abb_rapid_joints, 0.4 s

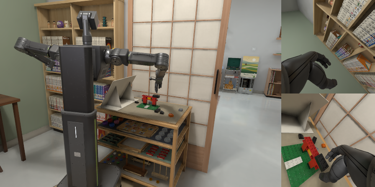R joints 35 89 -60 101 80 -28 5, 457 -455 179, 0 0 -100, 98 18 0, 42, tips 13 12 104, 20 66 106, 5 66 105, -8 33 56, -18 33 50. L joints 38 108 -69 117 -15 -54 124, 441 600 346, 54 45 -71, -54 -45 -71, 41, tips 13 -12 104, 20 -66 105, 5 -66 105, -8 -33 55, -18 -33 50. Torso joints 772. Base. Camera -1158 -622 578, 95 19 -25, 20 -98 3
T_ROB_R: MoveAbsJ [34.5,88.9,-60.0,101.0,80.3,-28.4,5.4], vmax, fine, tool0;
T_ROB_R: g_MoveTo 41.6;
T_ROB_R: Set_thumb [12.7,12.1,104.4];
T_ROB_R: Set_index [19.9,66.3,105.5];
T_ROB_R: Set_middle [4.9,66.2,105.2];
T_ROB_R: Set_ring [-7.9,33.3,55.7];
T_ROB_R: Set_little [-17.8,33.2,49.8];
T_ROB_L: MoveAbsJ [37.8,107.9,-68.5,117.3,-14.9,-54.2,124.2], vmax, fine, tool0;
T_ROB_L: g_MoveTo 41.1;
T_ROB_L: Set_thumb [12.5,-12.2,104.5];
T_ROB_L: Set_index [20.2,-65.8,105.4];
T_ROB_L: Set_middle [5.1,-66.1,105.1];
T_ROB_L: Set_ring [-8.2,-33.4,55.3];
T_ROB_L: Set_little [-18.0,-32.5,50.3];
Set_torso [772.2];
Set_base [0.0,0.0,0.0];

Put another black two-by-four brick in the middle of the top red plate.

T_ROB_R: MoveAbsJ [32.1,90.0,-61.8,94.6,118.7,-29.6,-48.3], vmax, fine, tool0;
T_ROB_R: g_MoveTo 41.5;
T_ROB_R: Set_thumb [12.8,12.2,104.4];
T_ROB_R: Set_index [19.8,66.4,105.5];
T_ROB_R: Set_middle [4.9,66.8,105.1];
T_ROB_R: Set_ring [-7.9,33.3,55.8];
T_ROB_R: Set_little [-17.7,33.2,50.0];
T_ROB_L: g_MoveTo 41.2;
T_ROB_L: Set_thumb [12.7,-12.0,104.5];
T_ROB_L: Set_little [-17.4,-32.4,49.8];
Set_base [-0.1,-0.1,0.0];
